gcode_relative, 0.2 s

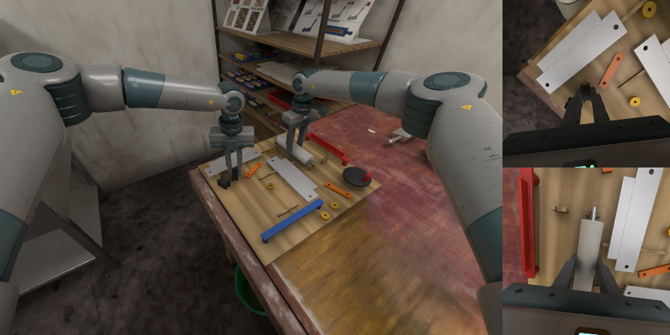R 772 -170 38, -1 0 -100, -54 84 1, 43. L 639 56 44, 0 0 -100, 2 -100 0, 20. Base. Head 0 42. Camera 142 -1 515, 74 0 -67, 0 -100 0

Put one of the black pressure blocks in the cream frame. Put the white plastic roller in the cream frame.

T1 G91 G1 X-0.9 Y0.3 Z40.4 A0.0 B0.0 C0.0 S33.1
T2 G91 G1 X-0.4 Y0.3 Z40.1 A0.0 B0.0 C0.0 S0.0
